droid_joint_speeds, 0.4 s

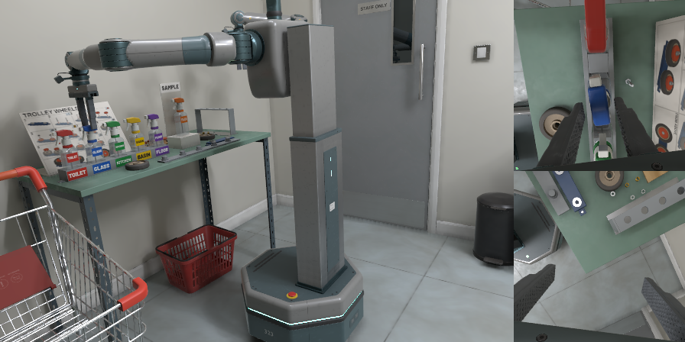R joints 123 57 -103 113 -68 97 2, 512 -328 1217, 0 0 -100, 79 -61 0, 125. L joints 90 66 -89 80 -90 90 -72, 614 570 1035, 0 0 -100, 100 8 0, 44. Torso joints 776. Base. Camera -887 1410 1222, 59 -76 -26, -80 -60 -8

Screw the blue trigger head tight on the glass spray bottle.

[0.00, 0.00, 0.00, 0.00, 0.00, 0.00, 0.00, 0.02, 0.28, 0.05, 0.13, 0.16, 0.07, 0.40, 0.12, 0.29, 0.000, 0.000, 0.000, 0.000]
